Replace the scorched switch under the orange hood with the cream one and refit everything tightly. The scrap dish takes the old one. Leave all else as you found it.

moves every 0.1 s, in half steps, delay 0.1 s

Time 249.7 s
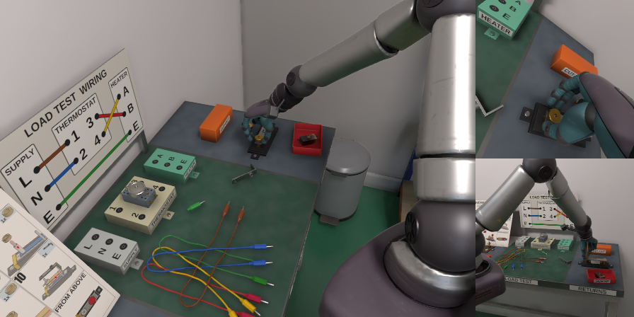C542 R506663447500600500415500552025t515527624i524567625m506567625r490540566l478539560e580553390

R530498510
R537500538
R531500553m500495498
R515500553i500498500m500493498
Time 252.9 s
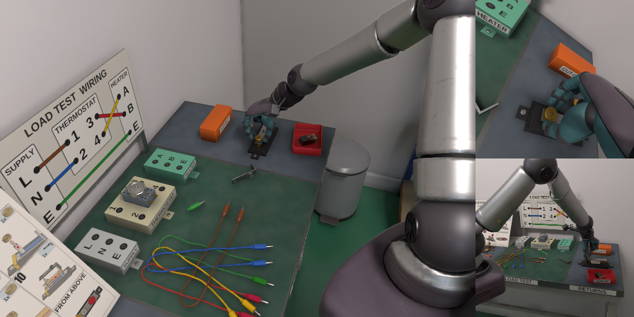C542 R507663449500600500415500552024t515528624i523567625m506566625r490540566l478539560e581554391

hold
R500486498t500492500i500507500m500508500
R500476502
R496468517m500507500
R492472535
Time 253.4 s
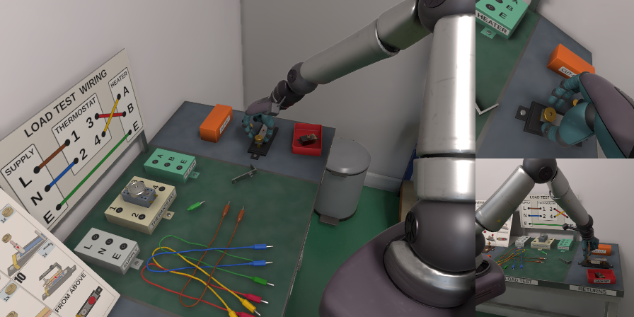C542 R507661449500600500415500552036t515522624i523572625m506572625r490540566l478539560e581553390

R482480567t500499500
R476492594
R469506609e456562552
R471518606
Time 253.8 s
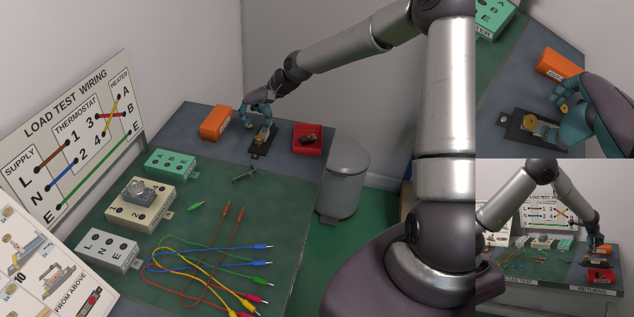C542 R505658456500600500415500552040t515519624i523574625m506575625r490540566l478539560e578556393

R476536584
R485548556
R494548529
R498536512
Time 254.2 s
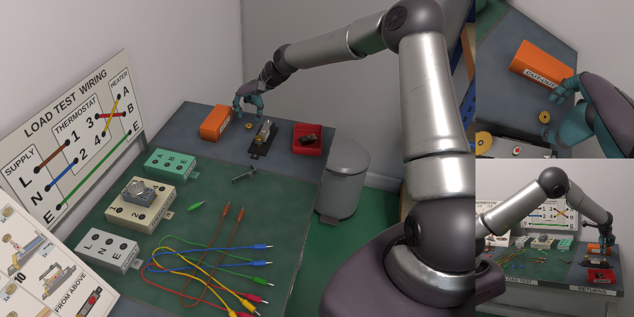C542 R501663474500600500414500552040t515519624i523574625m506575625r490540566l478539560e572567401

R500518502
hold
hold
hold
